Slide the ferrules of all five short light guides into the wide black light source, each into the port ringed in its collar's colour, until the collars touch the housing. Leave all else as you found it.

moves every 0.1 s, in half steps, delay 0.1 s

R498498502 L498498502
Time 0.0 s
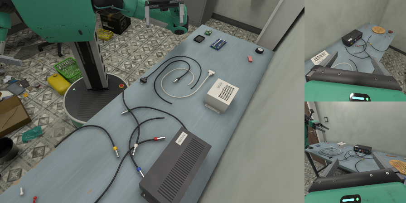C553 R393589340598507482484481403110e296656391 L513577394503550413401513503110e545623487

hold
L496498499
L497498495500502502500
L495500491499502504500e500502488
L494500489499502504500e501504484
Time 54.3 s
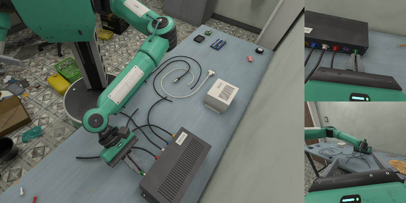C553 R393589340598507482484481403110e296656392 L496639285561563451438500422005e512581386

hold
hold
hold
L506500499500500500517
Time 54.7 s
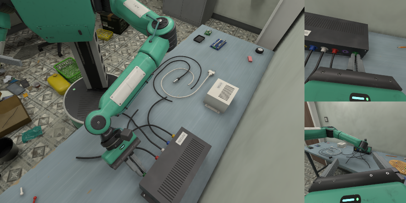C553 R393589340598507482484481403110e296656391 L497639283561562451438500422005e512581386

hold
hold
hold
L495494503
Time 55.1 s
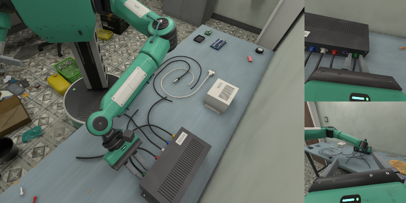C553 R393589340598507482484481403110e296656391 L498640283561563452438500422022e512581386

L490484509
L481472515500500500512e498484500
L476450520e498470500
L474430522500500500532
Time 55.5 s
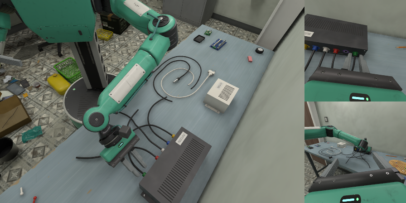C553 R393589340598507482484481403110e296656391 L496636285561562451438500422033e513579387

L477416518
L481412515500500500518
L484414514
L486422512500498500507
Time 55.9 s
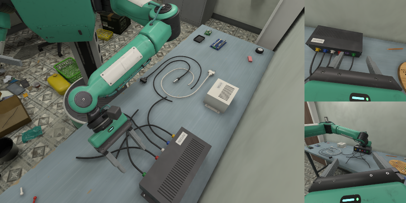C553 R393589340598507482484481403110e296655392 L491618288561562451437500422073e514571388

L490440511
L493458507
L497478504
hold
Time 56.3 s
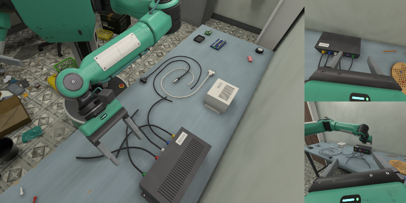C553 R393589340598507482484481403110e296655392 L489607290561562452438500422080e513565389

hold
hold
hold
hold
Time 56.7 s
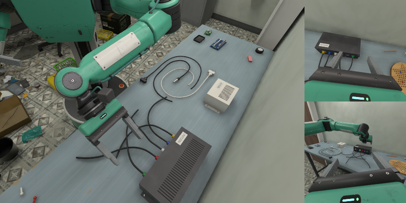C553 R393589340598507482484481403110e296655392 L489607290561562452438500421080e513565389

hold
hold
hold
hold
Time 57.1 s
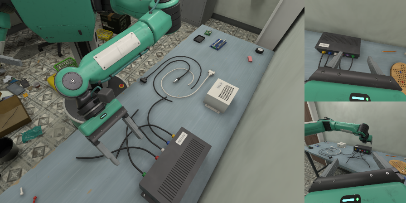C553 R393589340598507482484481403110e296655392 L489607290561562452438500421080e513565389

done
